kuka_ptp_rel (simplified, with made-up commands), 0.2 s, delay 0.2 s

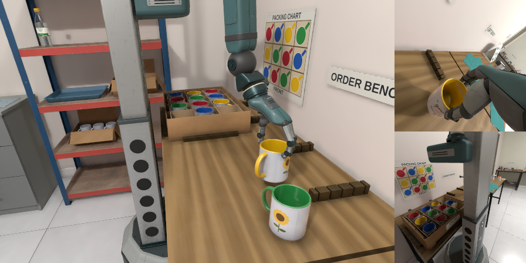R joints 65 79 96 -31 1, 294 -472 140, 1 0 -100, 41 -91 0, 72, tips 15 4 125, 21 92 125, 3 89 125. Torso joints 963. Base. Camera 9 -991 442, 14 90 -41, 98 -17 -5

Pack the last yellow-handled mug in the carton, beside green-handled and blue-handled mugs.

PTP_REL {A1 0.01, A2 -4.46, A3 3.34, A4 1.12, A5 -0.01}
GRIP(56.8)
